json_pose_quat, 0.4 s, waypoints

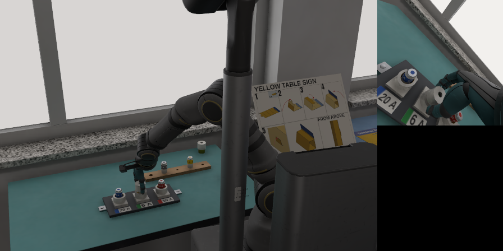R 426 285 56, -1 0 -100, 100 3 -1, 41, tips 13 12 105, 20 66 106, 5 66 105. Base. Camera -775 436 792, 89 -23 -40, -25 -97 -1
{"arm": {"position": [0.426, 0.285, 0.056], "rotation": [0.003, -0.697, -0.717, 0.005], "gripper": 0.041, "thumb": [0.013, 0.012, 0.105], "index": [0.020, 0.066, 0.106], "middle": [0.005, 0.066, 0.105]}, "base": [0.000, 0.000, 0.000]}

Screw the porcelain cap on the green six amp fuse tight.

{"arm": {"position": [0.425, 0.285, 0.056], "rotation": [0.001, -0.407, -0.913, 0.002], "index": [0.020, 0.066, 0.105]}}
